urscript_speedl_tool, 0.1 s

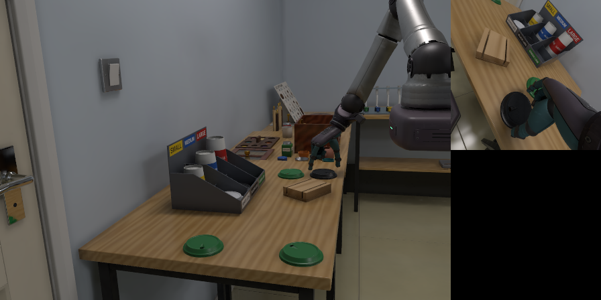R 326 389 1377, 0 100 0, -98 0 -21, 61, tips 15 -5 124, 15 98 125, 6 44 74, -10 41 66, -22 39 59. Base. Camera 427, -1 22 97, 100 5 0

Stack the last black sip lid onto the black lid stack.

speedl(in_tool([0.002, 0.007, 0.006, 0.00, 0.00, 0.00]), a=5)
rq_move(93)
set_thumb([0.000, 0.000, 0.000])
set_index([0.000, 0.000, 0.000])
set_middle([0.000, 0.000, 0.000])
set_ring([0.000, 0.000, 0.000])
set_little([0.000, 0.000, 0.000])
set_base([0.000, 0.000, 0.00])
